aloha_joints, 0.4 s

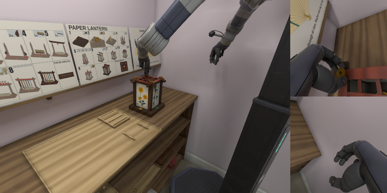R joints -97 76 139 132 -24 -33 -30, 303 -198 328, 0 0 -100, 83 -56 0, 34, tips 15 23 125, 24 71 126, 6 71 125, -10 40 67, -21 39 60. L joints 41 42 -74 64 58 -48 -30, 568 158 231, 0 1 -100, -74 67 1, 16, tips 17 -30 124, 24 -62 126, 5 -61 125, -10 -42 56, -22 -42 51. Torso joints 836. Base. Camera -256 693 498, 76 -49 -41, -53 -85 3
[0.722, 0.734, -1.285, 1.125, 1.006, -0.841, -0.526, 0.17, 0.017, -0.030, 0.124, 0.024, -0.062, 0.126, 0.005, -0.061, 0.125, -0.010, -0.042, 0.056, -0.022, -0.042, 0.051, -1.691, 1.319, 2.432, 2.296, -0.416, -0.575, -0.528, 0.35, 0.015, 0.023, 0.125, 0.024, 0.071, 0.126, 0.006, 0.071, 0.125, -0.010, 0.040, 0.067, -0.021, 0.039, 0.060, 0.836, 0.000, 0.000, 0.000]

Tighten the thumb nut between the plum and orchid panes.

[0.522, 0.890, -1.173, 0.756, 1.490, -1.117, -1.383, 0.02, 0.015, -0.048, 0.118, 0.022, -0.050, 0.122, 0.006, -0.053, 0.121, -0.010, -0.043, 0.055, -0.021, -0.042, 0.051, -1.693, 1.321, 2.433, 2.298, -0.416, -0.573, -0.527, 0.35, 0.015, 0.023, 0.125, 0.024, 0.071, 0.126, 0.006, 0.071, 0.125, -0.010, 0.041, 0.066, -0.021, 0.039, 0.060, 0.836, 0.000, 0.000, 0.000]
